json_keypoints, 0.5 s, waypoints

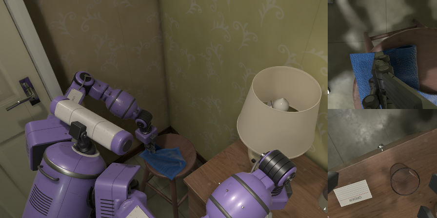R 333 -590 1003, -3 4 -100, 77 64 0, 128. L 573 100 493, 0 0 -100, 100 -8 0, 0. Camera -132 -687 1947, 50 46 -74, 62 -78 -7
{"right": {"points": [336.8, -594.9, 1123.3, 276.2, -637.0, 1003.2, 390.5, -543.1, 1003.7]}, "left": {"points": [573.2, 100.5, 612.6, 583.3, 99.1, 492.7, 563.3, 100.8, 492.6]}}

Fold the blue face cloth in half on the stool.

{"right": {"points": [336.9, -594.9, 1123.2, 276.3, -637.0, 1003.1, 390.6, -543.1, 1003.6]}, "left": {"points": [568.0, 101.1, 603.0, 578.0, 100.2, 483.0, 558.0, 101.9, 483.0]}}
